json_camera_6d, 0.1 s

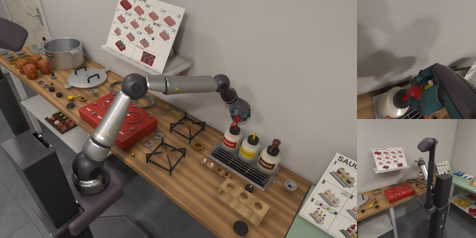R 282 -3 1161, -2 75 66, 100 -1 5, 19, tips 16 28 124, 24 63 125, 6 63 126, -10 43 56, -22 42 51. Base. Camera 942, 5 -76 -65
{"arm": {"position": [0.282, -0.003, 1.161], "rotation": [-0.043, -0.662, 0.748, 0.999, -0.013, 0.046], "gripper": 0.019, "thumb": [0.016, 0.028, 0.124], "index": [0.024, 0.063, 0.125], "middle": [0.006, 0.063, 0.126], "ring": [-0.010, 0.043, 0.056], "little": [-0.022, 0.042, 0.051]}, "base": [0.000, 0.000, 0.000]}

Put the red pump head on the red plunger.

{"arm": {"position": [0.281, 0.006, 1.168], "rotation": [-0.043, -0.662, 0.748, 0.999, -0.013, 0.046], "gripper": 0.004, "thumb": [0.018, 0.050, 0.117], "index": [0.022, 0.053, 0.122], "middle": [0.006, 0.052, 0.121], "ring": [-0.010, 0.043, 0.056], "little": [-0.021, 0.041, 0.051]}, "base": [0.000, 0.000, 0.000]}
